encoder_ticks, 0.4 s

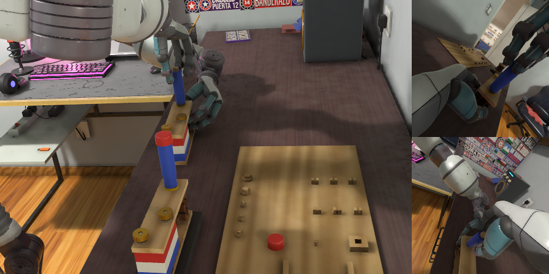R joints 92 21 -98 107 56 -50 37, 570 193 182, 0 -1 -100, 51 86 -1, 41, tips 21 27 153, 33 88 154, 9 88 154. L joints 54 45 -67 66 142 -74 -34, 581 199 44, -69 -61 -38, -67 74 1, 37, tips 22 -28 153, 31 -85 154, 5 -87 154. Torso joints 548. Base. Camera 666 -1069 634, -2 89 -46, 100 -2 -10
3091,2285,932,3260,2688,1474,2466,41,21,27,153,33,88,154,9,88,154,2663,2559,1290,2793,3662,1207,1662,37,22,-28,153,31,-85,154,5,-87,154,548,0,0,2048

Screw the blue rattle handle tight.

3127,2273,903,3161,3081,1572,1886,40,21,27,154,34,88,155,9,89,154,2663,2559,1290,2794,3661,1208,1663,23,24,-44,150,30,-76,152,5,-81,152,548,0,0,2048
